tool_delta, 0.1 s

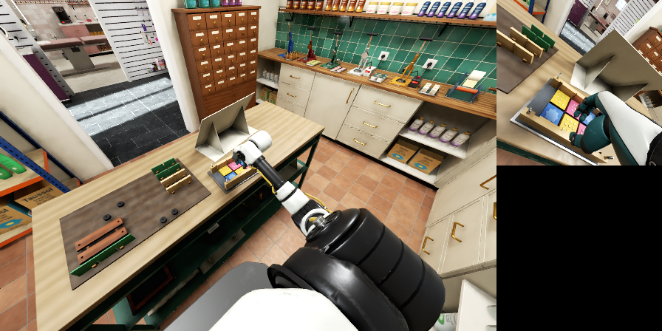R -34 578 565, -1 100 1, -62 -2 78, 28, tips 14 26 124, 24 69 125, 6 68 125, -10 40 66, -22 40 58. Base. Head -40 46. Camera 693, 0 72 69, 100 0 0

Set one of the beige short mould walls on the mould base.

R501501498500500500499t500500500i500500500r500500500l501500501 B500500500
